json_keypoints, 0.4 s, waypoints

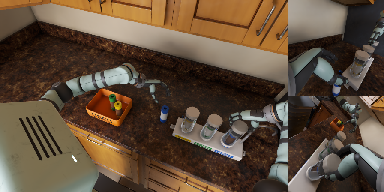R 556 -400 183, -1 1 -100, 6 100 1, 50, tips 12 7 104, 18 71 106, 3 70 106. L 552 -67 185, -28 -71 -65, -93 37 0, 56, tips 13 -5 105, 18 -74 105, 4 -73 105. Base. Camera 78 -210 777, 57 29 -77, 46 -89 1
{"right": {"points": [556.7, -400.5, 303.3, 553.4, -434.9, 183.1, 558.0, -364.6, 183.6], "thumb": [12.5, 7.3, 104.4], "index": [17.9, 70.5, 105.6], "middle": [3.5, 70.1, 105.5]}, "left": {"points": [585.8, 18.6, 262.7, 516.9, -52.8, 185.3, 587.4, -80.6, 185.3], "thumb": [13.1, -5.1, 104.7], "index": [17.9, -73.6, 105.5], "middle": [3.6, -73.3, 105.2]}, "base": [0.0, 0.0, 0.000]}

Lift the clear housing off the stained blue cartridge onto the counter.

{"right": {"points": [556.3, -400.5, 319.8, 552.9, -427.3, 199.6, 557.4, -372.0, 200.0], "thumb": [14.2, 33.8, 99.9], "index": [16.6, 54.0, 103.0], "middle": [3.4, 60.1, 103.5]}, "left": {"points": [585.5, 18.2, 263.2, 516.5, -52.9, 185.6, 587.1, -80.9, 185.6], "thumb": [13.1, -5.2, 104.7], "index": [17.9, -73.8, 105.5], "middle": [3.7, -73.5, 105.3]}, "base": [0.1, 0.0, 0.000]}
